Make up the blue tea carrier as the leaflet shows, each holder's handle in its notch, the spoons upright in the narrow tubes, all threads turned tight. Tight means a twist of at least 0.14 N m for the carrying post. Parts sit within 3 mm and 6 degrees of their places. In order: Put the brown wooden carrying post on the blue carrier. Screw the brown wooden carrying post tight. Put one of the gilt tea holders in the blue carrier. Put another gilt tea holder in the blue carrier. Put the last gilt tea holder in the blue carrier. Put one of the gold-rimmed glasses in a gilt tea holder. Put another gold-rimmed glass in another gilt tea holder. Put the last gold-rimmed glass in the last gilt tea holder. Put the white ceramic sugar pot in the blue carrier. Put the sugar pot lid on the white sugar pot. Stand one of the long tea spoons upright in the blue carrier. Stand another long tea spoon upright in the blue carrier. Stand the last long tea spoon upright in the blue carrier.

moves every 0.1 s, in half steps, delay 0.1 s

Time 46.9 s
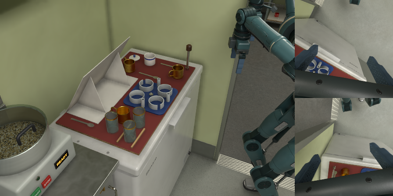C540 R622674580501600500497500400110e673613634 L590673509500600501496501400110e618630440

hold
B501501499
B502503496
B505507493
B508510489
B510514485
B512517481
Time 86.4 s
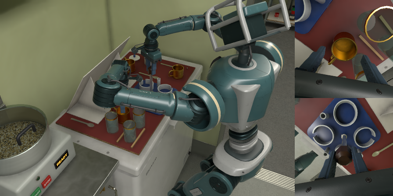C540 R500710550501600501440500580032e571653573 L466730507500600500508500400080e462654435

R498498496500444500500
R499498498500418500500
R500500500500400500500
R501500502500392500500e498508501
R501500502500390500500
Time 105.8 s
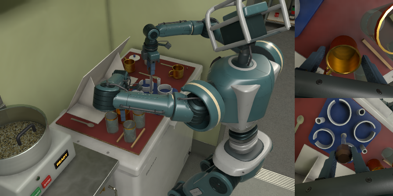C540 R499710550501600501540501408032e570662575 L466742507500600501508501400080e461660436

hold
hold
hold
hold
hold
R500496500
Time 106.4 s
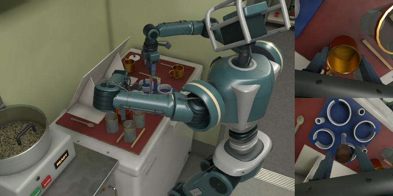C540 R499710550501600501539501408048e570662575 L466742507500600501508501400066e461660436

R500488500
R500476500 L500496500
R500462500 L500488500
R503452501500500500532e502468495 L502472506500502500500
R507450506 L505454513500506500500
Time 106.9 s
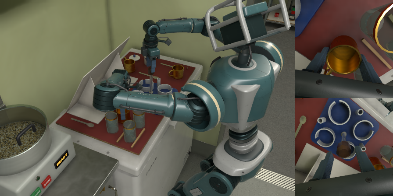C540 R500701550501600501539501408058e570658574 L466738507500600501507501400066e461659436

R518466523500502500500 L514444533500512500500
R533490545500506500500 L523448557500520500500e508472551
R547512563500510500500 L532456580500530500500e511476575
R557530572500512500500 L538466593500534500500e516484588
R561538575499512498500 L540474598500536500500e522494597
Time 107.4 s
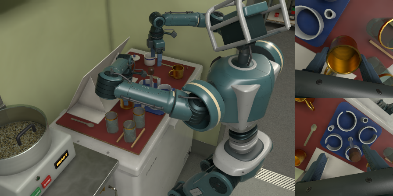C540 R509701562501600501533501406080e581658582 L473727523501600500487500401066e464653451

R561538575499512498500 L541480600500538500500e528498595
R559536575500512500500 L541488602500538500500
R561538577502512499500 L541494602500538500500
R561538577502512499500 L543504599502538499500
R559538577499512498500 L541510600502536499500
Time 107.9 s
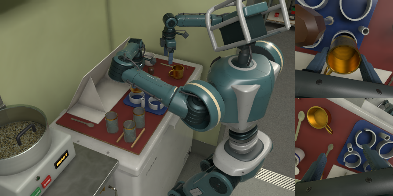C540 R525711583501600501522501402080e600664590 L484724550501600500453500412066e474656477

R558538574499512498500e560514515 L538518594503532501500
R556540570502512499500 L536524583501528502500
R545546557502510499500 L527522562501520502500
R530556537500506500500 L518518538
R515554520 L507512517502502499500
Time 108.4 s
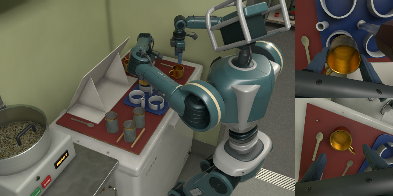C540 R538724599502600500513500401080e613669593 L493730569500600500435500424066e488664495

R507542506
R500524500
R499510498
hold
hold
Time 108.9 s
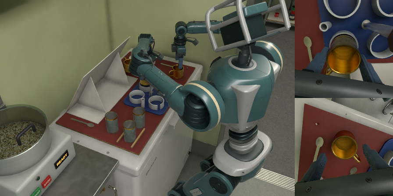C540 R539730600502600501513500401080e613672593 L493730570501600500435501424066e488664495

hold
L500502500501502502500
L500504500
L500508500501502502500
R500500500 L500512500
R500506500 L500520500
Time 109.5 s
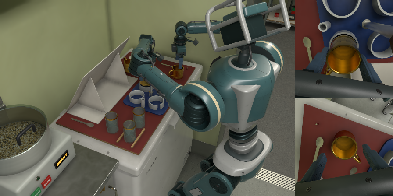C540 R539730600502600501513500401080e613672593 L493732570500600501434500425066e488665495

R500514500 L500526500
R500526500 L500530500
R498536501 L500528500
R497542499 L500520500
R499540498 L500512500
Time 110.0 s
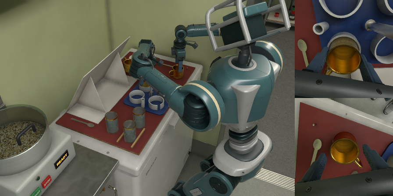C540 R539737600502600501513500401080e613676593 L493739570500600501434500425066e489669496

R499530498 L500506500
R500518500500500500479 L500502500500500500511
R500508500
hold
hold
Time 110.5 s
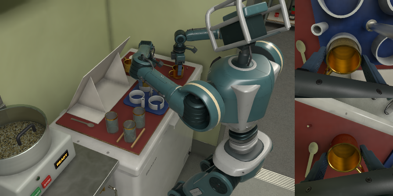C540 R538742599502600500513500401065e612678593 L493740570500600501434501425077e489669496

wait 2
R500498500
R500492500e498488501 L500492500
R499480498 L500482500
R501460491501496502500 L500466500
R504444477501490502500 L501452497
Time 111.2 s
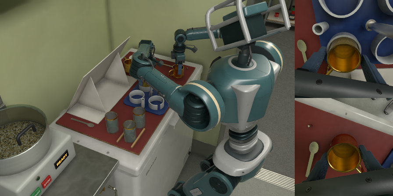C540 R539739599502600501513500401065e613675593 L493737570500600501434500425077e488667496

R506438450500480500500 L494446485
R508440423500470500500 L485448469
R505446405500462500500 L473458444e455458447
R502452398499456498500 L464466422e444454426
R491456393499452498500 L459474409e440462412
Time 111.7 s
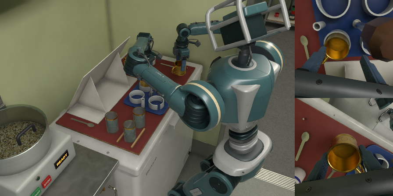C540 R540723579501600501542501409065e613669593 L488724559500600501434501425077e479657484

R480462394498450501500 L457478405500498500496e444476410
R467472397498448501500 L456478403e452480407
R457480399500446500500 L457478405e460482406
R443488402500446500500 L456478403e468484405
R431496409500448500500 L456478403
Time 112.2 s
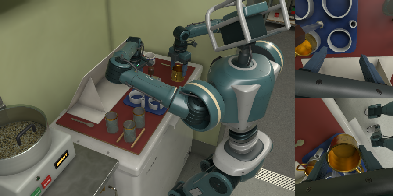C540 R532716554501600502576501435065e595665589 L478718536499600502435501424073e467651459

R422504419498450501500 L456478403497500499500
R417512428499452503500e409502451 L457478405
R419524440499456503500e419504449 L457478405
R427532452501464502500e430514451 L457478405
R451544470501476502500 L458478407
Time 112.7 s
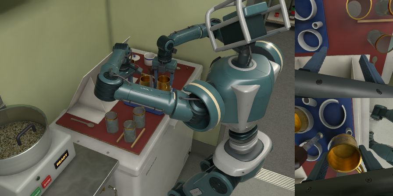C540 R512720535501600501597500474065e571667576 L466712510499600501435501424073e463651432

R474552485501488502500 L463480414
R490544497 L472484436
R498530501 L482488460
R501514502 L490496480
R501504502500500500500 L498500494
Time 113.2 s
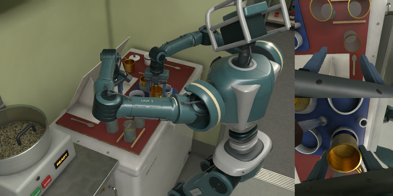C540 R506730531500600502598500482065e568673574 L458708493499600501435500424073e465654417

hold
hold
R502504504
R503508507499498498500
R502510506
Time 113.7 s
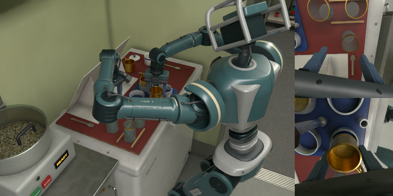C540 R506731532500600502598500483065e569673574 L458708493499600501435500424073e465654417

R501512502
R500520500
R502526499
R502530499
R500530500
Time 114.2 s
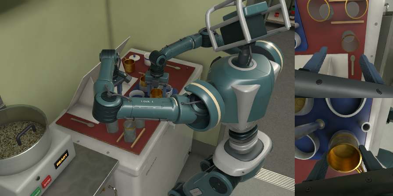C540 R507737533501600501599500484065e569676574 L458708493499600501435500424073e465654417

R500522500
R499512498
hold
R500502500500500500511
hold
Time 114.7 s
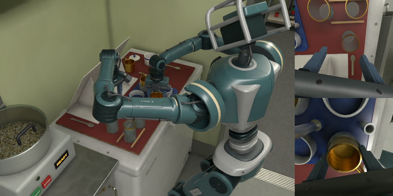C540 R507740532501600502599500483065e569678574 L458708493499600501435500424073e465654417

hold
hold
R500498500
R500492500
R500482500
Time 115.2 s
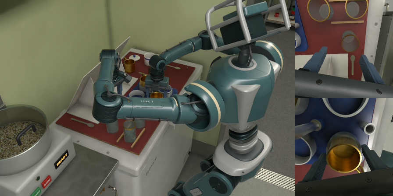C540 R507739532501600501599500484076e569678574 L458708493499600501435500424073e465654417

R500466500
R501452502500500500504e502466504
R511442506
R526436511
R548436522
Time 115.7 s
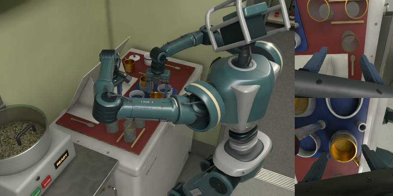C540 R511725534500600501599500483079e571670576 L458708493499600501435500424073e465654417

R564440536
R571440547
R567438553
R557436561
R547434567e569466526
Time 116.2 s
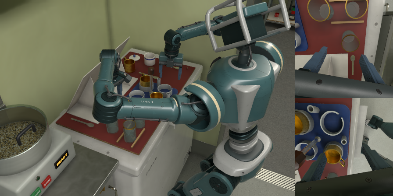C540 R527708548500600501599500484080e589663587 L458708493499600501435500424073e465654417

R533434575
R519434579
R503436583
R492440585
R482444583e506464493
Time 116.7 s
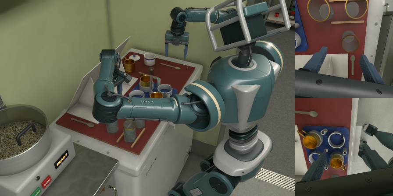C540 R530692567501600500599499484080e600656589 L458708493499600501435500424073e465654417

R478450578e497456488
R478462558503502501500
R485476536
R492490518
hold
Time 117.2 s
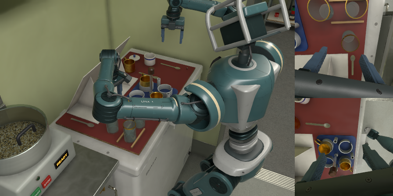C540 R526683580501600501599500483080e598650587 L458708493499600501435500424073e465654417

R500500500
hold
hold
B500499506
B500497518
B500496531
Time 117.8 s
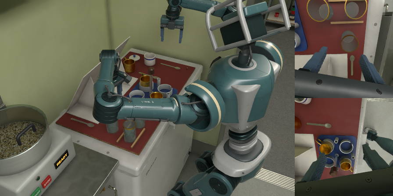C540 R524683579500600501599500485080e596650588 L458708490499600501436500423073e466654415

B500494542
B500492553
B500491562
B500490569
B500489573
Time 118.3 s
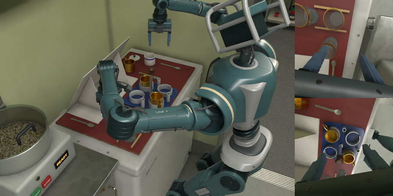C540 R505683567500600501600500505080e574650590 L459708466499600501453500412073e482654394

B500489577
B500489578
B500489576
B501489572
B501490567
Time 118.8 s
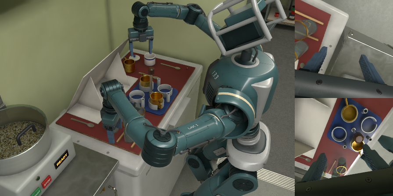C540 R484683544500600501594500533080e544650585 L468708435499600500480500402073e510654372

B500491559
B500493550
B500495539
B500496528
B500498515
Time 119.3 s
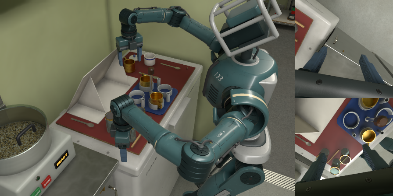C540 R475683528500600501587500549080e526650579 L477708417499600500497500400073e530654363

hold
hold
hold
hold
hold
R498496516498504501500 L502502514503506503500
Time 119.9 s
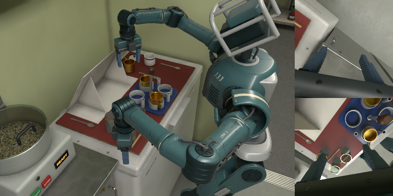C540 R475683527500600501587500549080e526650578 L478708417499600500498500400073e531654363

R497490536496508500500 L504506535509512507500
R495482567493516499500 L509512565516522513500
R491476590491522499500 L511514591521532520500
R491478605491524499500 L512516603523536525500
R491486610494524500500e537502543 L514516609524538527500e487506510
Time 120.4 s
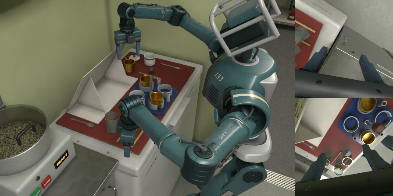C540 R473679543500600495593502538080e532651587 L480711432489598514478511403073e529656363

R489496612496526500500e535502538 L515516611525538529500e481504516
R489504612496528500500e531506533 L513516611524538531500e475506519
R490516614497528499500 L513516611520536533500
R491524611502526499500 L512516609519534536500
R491532610504526498500 L515514611518534538500
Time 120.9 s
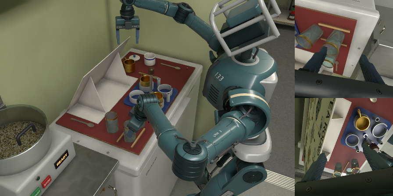C540 R470681576498600491599503512080e540654596 L484716464470586541440517422073e521658370

R492540607504524498500 L514512609518532538500
R491548605506524498500 L513512607516530539500
R493554604507524497500e504512505 L513512601516526539500e454536556
R492558598507522497500 L511508575512520530500
R493562594510520498500 L508504546508512519500
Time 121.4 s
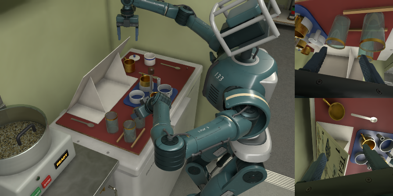C540 R469692601499600495600500491080e541658598 L488719489459568560420504440073e510666383

R494570576509516496500 L503500523504506509500
R496576554506512498500
R497584529
R501590513503502501500
R501590502
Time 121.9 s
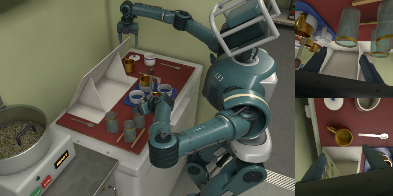C540 R467712616501600499598499480080e540667598 L489719493457564563418501443073e509667385

R499582498e506526504
R499564498
R500542500
R500520500
hold
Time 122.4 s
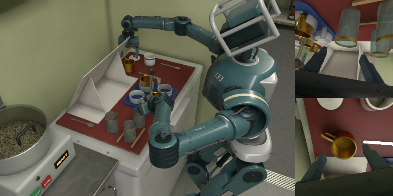C540 R467730616501600500598499480080e540672599 L489719493457565563418501443073e509667385

hold
R499504498500502500500
R498512496
R498524494
R498534496500502500500
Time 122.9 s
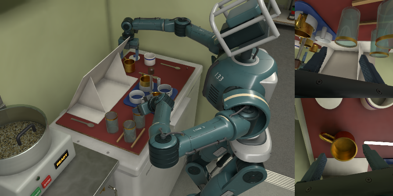C540 R467733615500600500598500479080e540673599 L489719493457565563418501443073e509667385

R499540498
R499540498
R499530498
R500518500500500500479
R500508500
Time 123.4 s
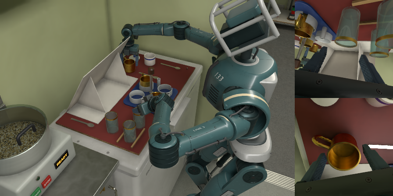C540 R467741615501600500598499478078e539677598 L489719493457565563418501443073e509667385

hold
hold
R500500500
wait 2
R500492500
R503482501
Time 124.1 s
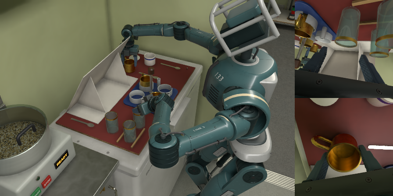C540 R467741615501600500598499478064e539677598 L489719493457565563418501443073e509667385

R515466500
R529456497
R551448492501510502500 L500500500
R568448487500524500500
R582450479498540501500e587478544 Le500502500
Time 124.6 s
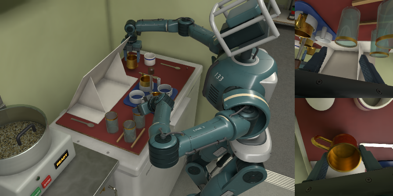C540 R475731614500600501596500473064e552673606 L489719493457565563418501443073e509667385

R586456472497550499500e589484537
R586462463497558499500e583488529
R580466457497560499500
R575472450497562499500
R568478444497562499500
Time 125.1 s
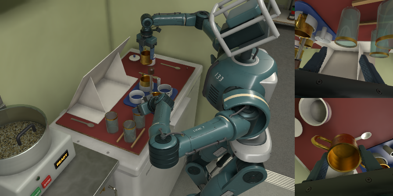C540 R499720604500600500569500427064e574670614 L489719493457565563418501443073e509668385

R561484438497562499500
R555490432499562498500
R547496425497562499500
R541504421497562499500
R534510415497562499500
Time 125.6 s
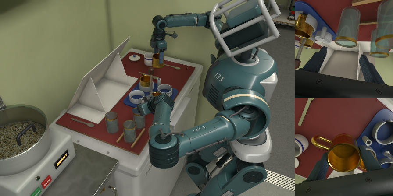C540 R512718588500600500525500403064e582671615 L489719493457565563418501443073e509668385

R526514410497562499500
R519518404497560499500
R515524403497558499500e453494491
R509532416497550499500
R504536436497538499500
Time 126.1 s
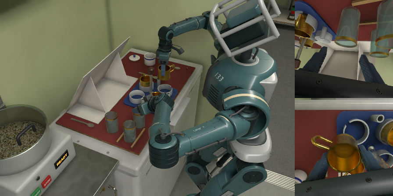C540 R518723564500600500471500404064e573670614 L489719493457564563418501443073e509667385

R504532462499522498500
R500522485500508500500
R501512497
hold
hold
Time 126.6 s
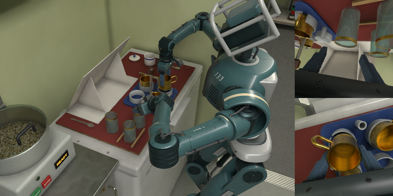C540 R518730557500600500458500409064e569672613 L489719493457565563418501443073e509668385

hold
R501504502
R502510504502500499500
R502512504
R501512502 L500502500
R500520500 L499508503
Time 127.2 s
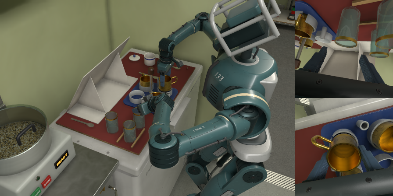C540 R518732557501600500458501409064e569672613 L489719493457565563418501443073e509668385

R500526500 L496514506
R500530500 L491526510
R500530500 L488538513
R500520500 L487544516
R500510500 L487542516501500502500
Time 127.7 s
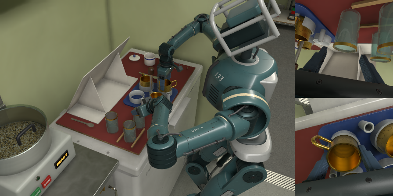C540 R518739557501600500458501409064e568674613 L487725495457565563418501443073e507673388

R500504500 L490532513
L494520507
L497508503
hold
hold
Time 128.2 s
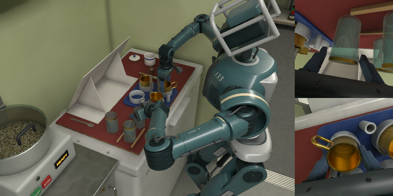C540 R518740557501600501458501409064e568674613 L485732498457564563418500443073e506677390

R500500500500500500512 L500500500500500500478
hold
hold
hold
L500498500
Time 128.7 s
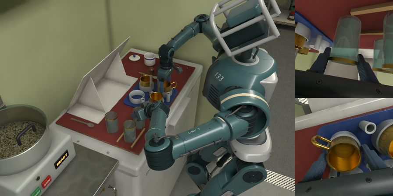C540 R518740557501600501458501409076e568674612 L485732498457564563418500443057e506677390

R500492500 L500492500
R500482500 L502482499
R500466500 L505464502
R501450502 L514448507500502500500
R501438508 L534442519500504500500
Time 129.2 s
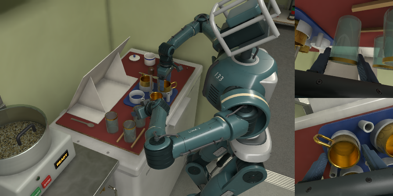C540 R518735557501600501458501409076e569673613 L486726498457564564417500444056e506673390

R500430515e507494501 L556444531500506500500e488464529
R496424523e514476503 L571450542500506500500e483468544
R491426530 L577454551500508500500e480472556
R473430541 L574460561500510500500e479478576
R456438552500500500496 L569466569500510500500e479478582
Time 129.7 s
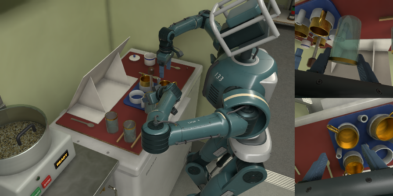C540 R516714564501600500458501409076e572668613 L504712510462565566414500450056e501665403

R441444561 L562472578502510499500e483480591
R435448563 L554480586502512499500
R433448564 L544486592501512502500
R438452560 L533496597501512502500
R453466545 L519504600502510499500
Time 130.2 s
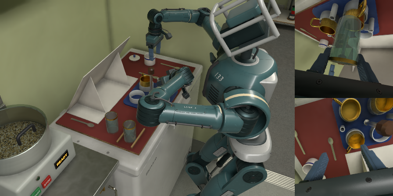C540 R500699581501600500458500409072e565664611 L518708533468564570409500459056e499661430

R471478529 L510512599502510499500
R486490514 L500518595500510500500
R495496504 L492520587500508500500
L490516567500506500500
L493512542501504502500
